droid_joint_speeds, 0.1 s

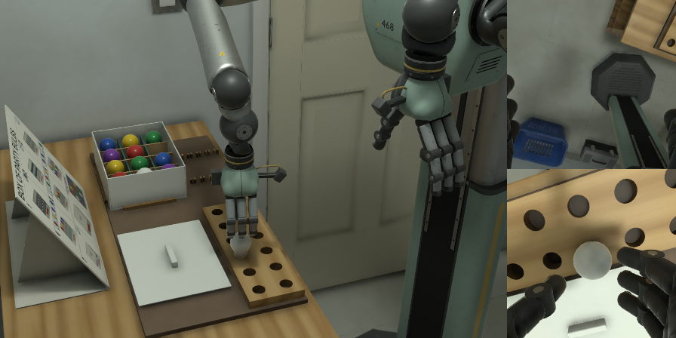R joints 84 26 -111 102 -67 -10 102, 459 -105 119, 0 1 -100, 45 89 1, 45, tips 0 -32 145, 23 31 146, 0 31 147, -23 31 147. L joints 151 56 -129 130 -81 32 -115, 396 297 446, 0 0 -100, 0 -100 0, 126, tips 0 76 145, 23 -74 147, 0 -74 147, -23 -74 147. Torso joints 873. Base. Camera 1145 987 1014, -47 -72 -51, -84 55 0

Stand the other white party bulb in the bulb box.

[-0.16, -0.06, -0.05, -0.19, 0.12, -0.09, -0.12, 0.64, 0.000, 0.000, 0.000, 0.000, 0.000, 0.000, 0.000, 0.000, 0.000, 0.000, 0.000, 0.000, 0.00, 0.00, 0.00, 0.00, 0.00, 0.00, 0.00, 0.00, 0.000, 0.000, 0.000, 0.000, 0.000, 0.000, 0.000, 0.000, 0.000, 0.000, 0.000, 0.000, 0.000, 0.000, 0.000, 0.00]
